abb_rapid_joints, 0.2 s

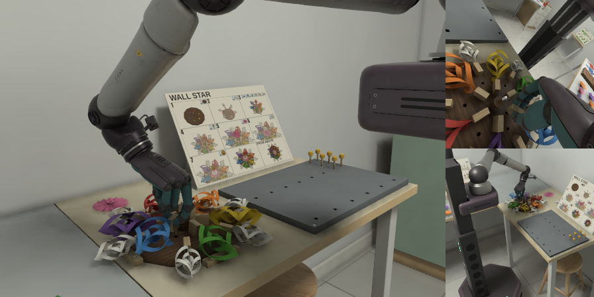R joints -53 88 -48 57 -132 -91 -20, 471 240 45, 0 0 -100, -87 -49 0, 7, tips 15 36 124, 23 58 125, 6 58 125, -10 43 56, -22 42 51. Torso joints 836. Base. Camera -92 581 339, 74 -62 -24, -65 -76 -3
MoveAbsJ [-53.3,88.4,-48.0,57.2,-131.6,-91.2,-19.9], vmax, fine, tool0;
g_MoveTo 7.3;
Set_thumb [14.7,35.6,124.2];
Set_index [23.1,57.7,125.1];
Set_middle [5.7,58.1,124.7];
Set_ring [-10.0,42.7,56.0];
Set_little [-21.8,41.8,51.2];
Set_torso [836.1];
Set_base [0.0,0.0,0.0];

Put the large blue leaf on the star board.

MoveAbsJ [-53.0,89.2,-47.7,56.5,-131.4,-90.8,-19.7], vmax, fine, tool0;
g_MoveTo 0.0;
Set_thumb [16.2,49.4,119.7];
Set_index [21.9,50.1,122.4];
Set_middle [5.5,51.7,122.0];
Set_ring [-10.1,43.0,55.7];
Set_little [-21.5,41.8,51.3];
Set_base [0.0,-0.1,0.0];
